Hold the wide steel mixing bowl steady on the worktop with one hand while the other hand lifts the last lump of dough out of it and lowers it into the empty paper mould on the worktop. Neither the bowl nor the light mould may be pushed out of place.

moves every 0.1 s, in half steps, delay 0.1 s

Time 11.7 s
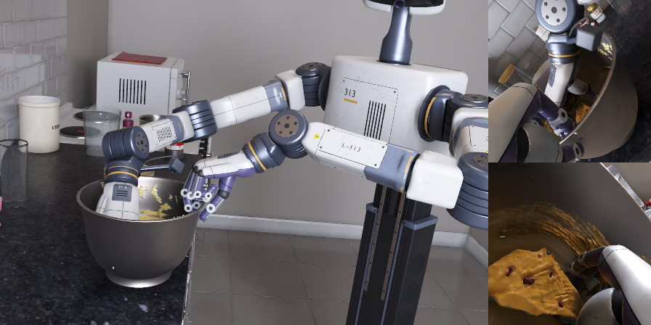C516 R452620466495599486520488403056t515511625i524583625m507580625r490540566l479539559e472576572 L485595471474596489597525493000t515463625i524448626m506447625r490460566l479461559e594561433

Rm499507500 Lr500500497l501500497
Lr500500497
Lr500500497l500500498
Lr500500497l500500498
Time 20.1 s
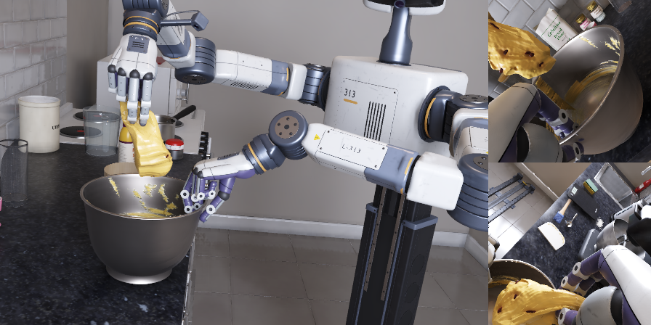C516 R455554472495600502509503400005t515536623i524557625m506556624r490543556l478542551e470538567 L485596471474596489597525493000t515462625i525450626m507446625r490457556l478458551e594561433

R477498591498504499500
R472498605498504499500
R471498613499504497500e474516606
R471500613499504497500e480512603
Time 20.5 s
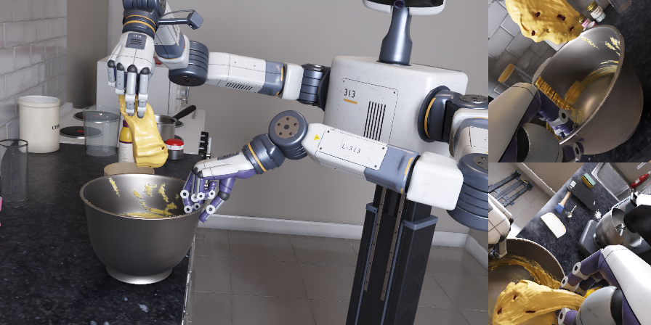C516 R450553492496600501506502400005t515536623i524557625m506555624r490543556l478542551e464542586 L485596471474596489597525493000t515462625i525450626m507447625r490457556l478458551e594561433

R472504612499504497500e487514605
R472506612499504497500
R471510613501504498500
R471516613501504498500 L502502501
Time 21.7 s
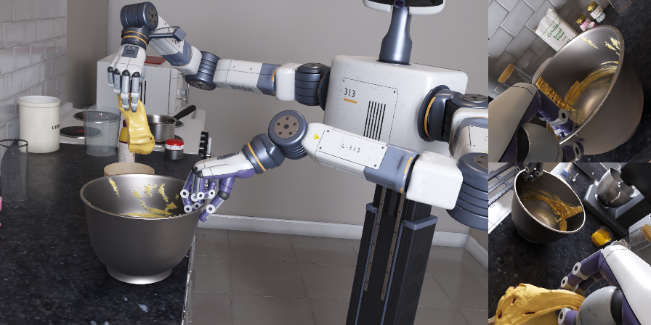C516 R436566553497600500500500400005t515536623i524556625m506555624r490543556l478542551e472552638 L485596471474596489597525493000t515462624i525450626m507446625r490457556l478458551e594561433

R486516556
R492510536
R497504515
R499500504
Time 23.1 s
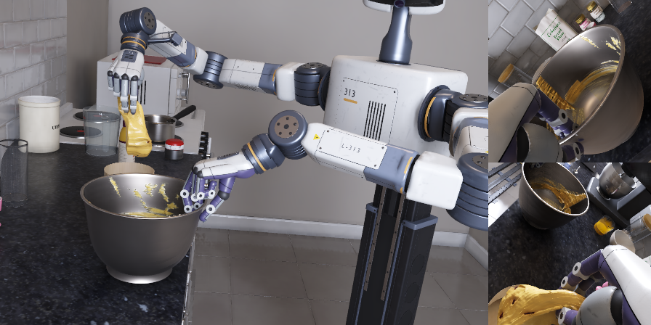C516 R433569563498600500499500400004t515537623i524556625m506555624r490543556l478542551e477552647 L485596471474596489597525493000t515462624i524450626m507446625r490457556l478458551e594561433

R488514499
R479536498e501498503
R479554498e504504505
R486572500
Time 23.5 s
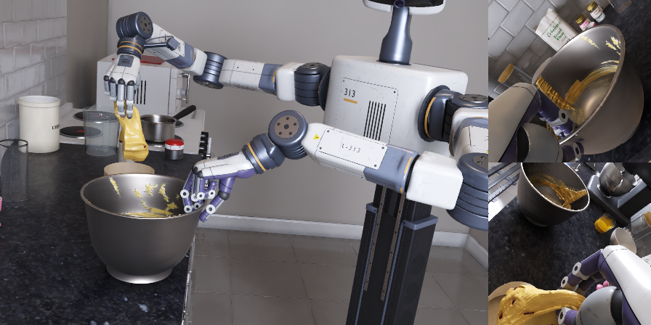C516 R430575563498600500499500400004t515537623i524556625m506555624r490543556l478542551e477552647 L485596471474596489597525493000t515462624i524450626m507446625r490457556l478458551e594561433

R494582501498502499500
R500586500 Li499504499m499505498
R502584501
R503582499
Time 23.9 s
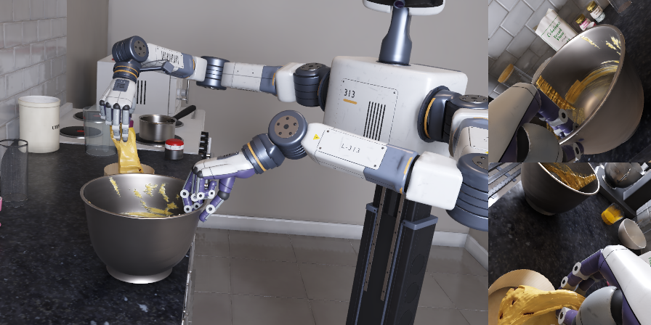C516 R429589563498600500498500400004t515537623i524556625m506555624r490543556l478542551e478554649 L485596471474596489597525493000t515462624i525449626m507446626r490457556l478458551e594561433

R504578501
R507566500
R510554500
R510548500
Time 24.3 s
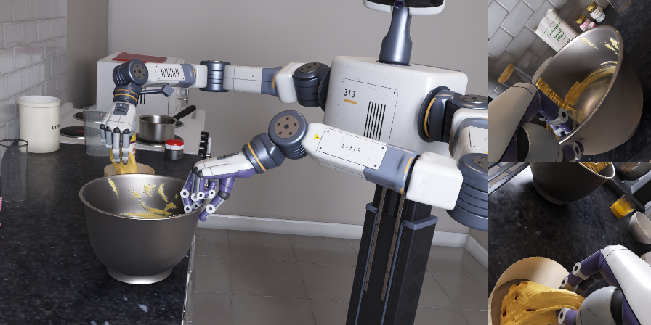C516 R430603563498600499498499400004t515537623i524556625m506555624r490543556l478542551e479557650 L485596471474596489597525493000t515462624i525449626m506446626r490457556l478458551e594561433

R511546502
R509542504
R508538503
R505526503 Li498506498m499506497
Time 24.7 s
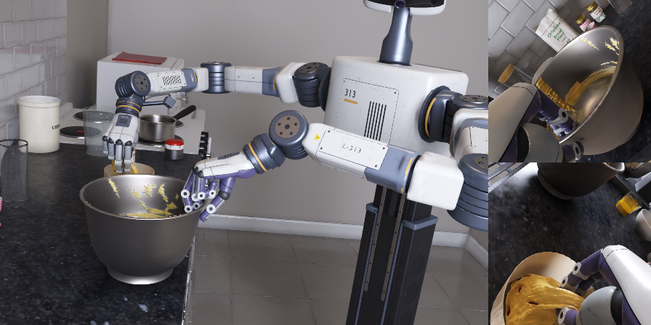C516 R432610563498600499498499400003t515537623i524556625m506555624r490543556l478542551e480558651 L486596471474596489597525493000t515462624i525449626m506446626r490457556l478458551e594561433

R504520505503498499500
hold
R502512504
hold
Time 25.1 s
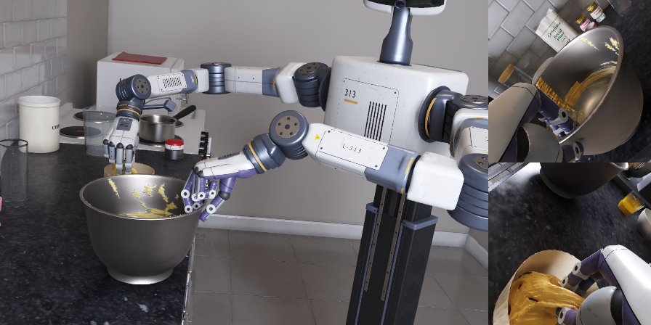C516 R432611563498600499499499400003t516537623i524556625m506555624r490543556l478542551e480558651 L486596471474596489597525493000t515462624i525449626m506446626r490457556l478458551e594561433

R501506503t501511496i499494498m500497498r500500501l500500501 Lt501494498i499503499m500503498
R501498506t500499499i500504500m500507500r500498503l501499503 Lt501500500i500499500m500501500
R501492506t500485501i500516500m500518501r500499505l501498507 Lt500502500i500498500m500498500
R500490507t499481501i500518500m500520501r500499505l500499505 Lt500504500i500496500m500496500
R501492506t499482501i500517500m500518501l500499503 Lt500510500i501486500m500490500r500501502l500501501
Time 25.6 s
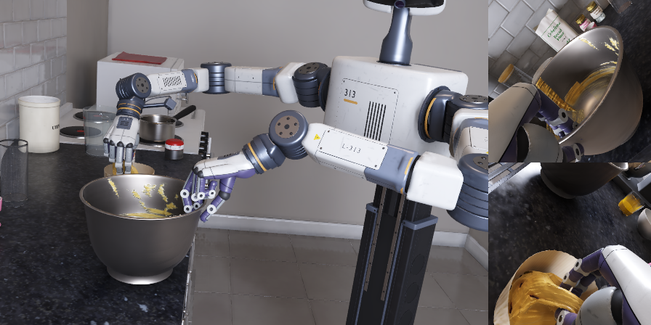C516 R432610563498600499499499400022t516530623i524566625m506566624r490541560l479540556e480558652 L485596471474596489597525493003t515464624i525448626m506444626r490457556l478458551e594561433

R499492504t500491501i500511500r500500502l500500502 Lt500519500i499473497m500481499r500504504l501503503
R501492503m500502501r500500502 Lt500514500i500477497r500501505l500502504
R499490504m500498500l500500502 Li499488499m500491500r500501503l500500505
R499486504t500501500i500498500r500500502 L500494500i499499501r500499505l501501504
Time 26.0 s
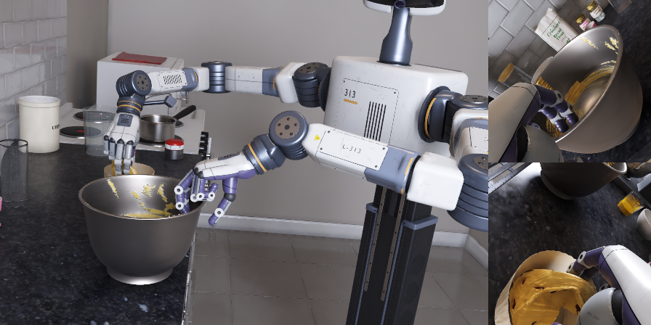C516 R432609564498600500499500400048t515517625i524581625m506578625r490541563l478540558e481557652 L486596471474596489597525493040t515480625i524424624m506426625r490459560l478460554e594561433

R501480503i500496500 L500486500l501501504
R500464500i500496500r500499501 L503472499i500502500
R500442500i500497500r500499501 L504454501i500501500r500500502l500500502
R500418500i500497500 L506436499
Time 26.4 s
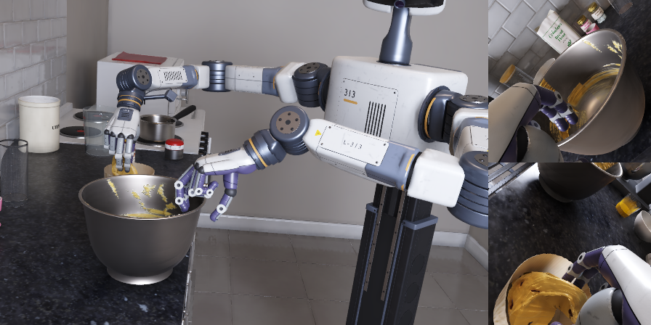C516 R432604565498600500499500400045t515517625i524578625m506576625r490541565l478539559e481557652 L486593471474596489597525493041t515481624i524425625m506425626r490459564l479461559e594560433

R500402500 L507426500r500501501e503458495
R500400500i500499500 L507424500r500501501e499454497
R498406499e489484488 L507430500e501458498
R500426500i500501500 L504444501e499470497
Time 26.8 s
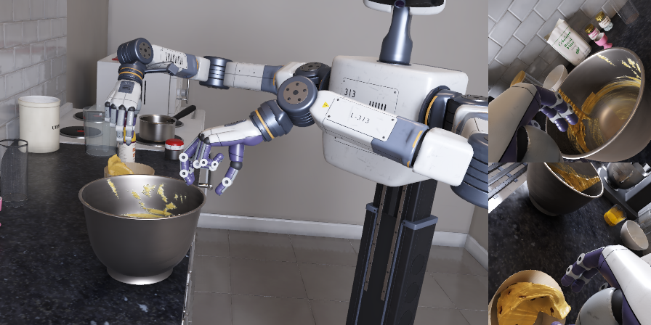C516 R432586565498600500499500400044t515517625i524576625m506576625r490540566l478539559e480554651 L487579471474596489597525493041t515481624i524426625m506425626r490460566l478461560e594552432

R498448499e496488495 L503458499e500478500
R501472498 L502476501
R500488500
L500498500
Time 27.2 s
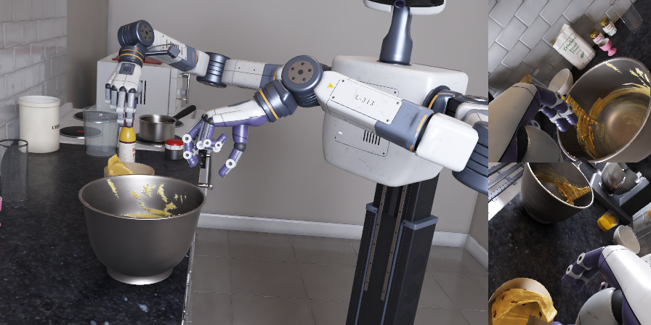C516 R432576564498600500499500400044t515518625i524576625m506576625r490540566l478539559e478552649 L488571471474596489597525493041t515481624i524426625m506425626r490460566l479461560e594548432

hold
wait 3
R498502499
hold
hold
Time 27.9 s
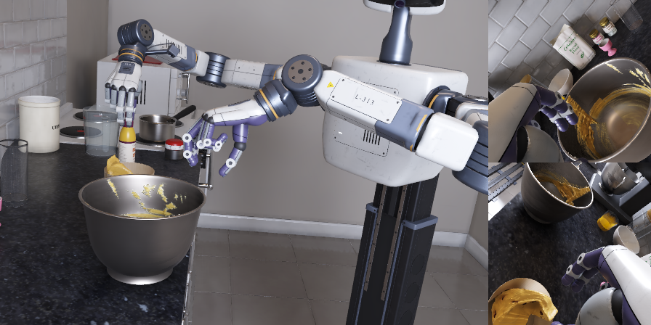C516 R432577564498600500499500400044t515518625i524576625m506576625r490540566l478539559e478552649 L488572471474596489597525493041t515481624i524426625m506425626r490460566l479461560e594548432

hold
hold
hold
hold
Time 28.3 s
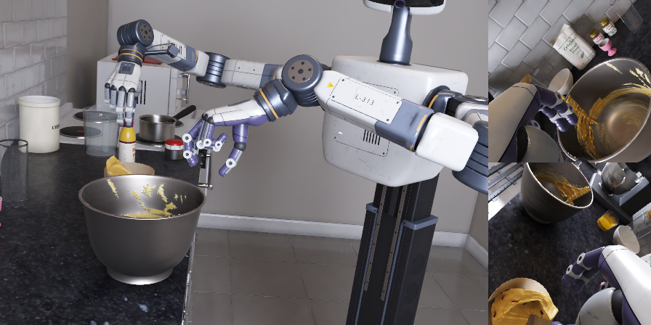C516 R432577564498600500499500400044t515518625i524576625m506576625r490540566l478539559e478552649 L488572471474596489597525493041t515481624i524426625m506425626r490460566l479461560e594548432

hold
hold
hold
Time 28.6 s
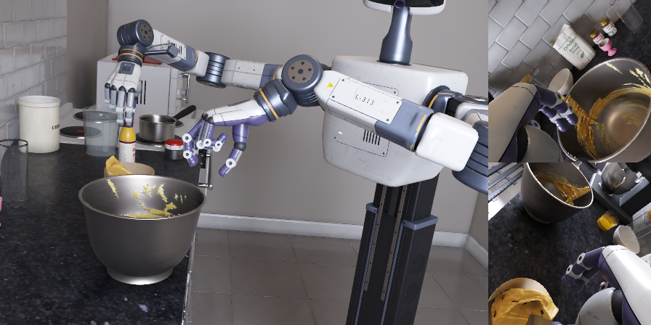C516 R432577564498600500499500400044t515518625i524576625m506576625r490540566l478539559e478552649 L488572471474596489597525493041t515481624i524426625m506425626r490460566l479461560e594548432

hold
hold
hold
hold
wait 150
done
